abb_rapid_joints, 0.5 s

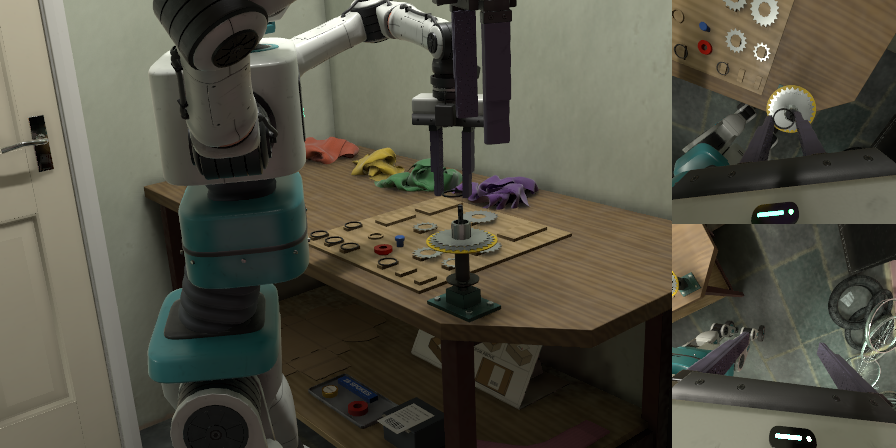R joints 0 123 28 93 -53 112 -162, 333 -426 460, 0 0 -100, 0 -100 0, 128. L joints 109 32 -101 110 105 -85 137, 401 107 222, -1 1 -100, 88 -47 -2, 40. Torso joints 396. Base. Camera 136 -1299 650, 4 95 -32, 99 -6 -8
T_ROB_R: MoveAbsJ [0.3,123.1,27.6,92.7,-52.9,111.5,-161.7], vmax, fine, tool0;
T_ROB_R: g_MoveTo 128.0;
T_ROB_L: MoveAbsJ [108.7,32.1,-100.6,109.6,105.4,-85.2,137.2], vmax, fine, tool0;
T_ROB_L: g_MoveTo 39.5;
Set_torso [396.2];
Set_base [0.0,0.0,0.0];

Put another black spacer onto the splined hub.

T_ROB_R: MoveAbsJ [0.3,123.2,27.7,92.5,-52.8,111.7,-161.8], vmax, fine, tool0;
T_ROB_L: MoveAbsJ [105.2,28.4,-103.8,107.5,101.3,-80.4,138.3], vmax, fine, tool0;
T_ROB_L: g_MoveTo 30.2;
Set_torso [395.0];
Set_base [-0.1,0.0,0.0];
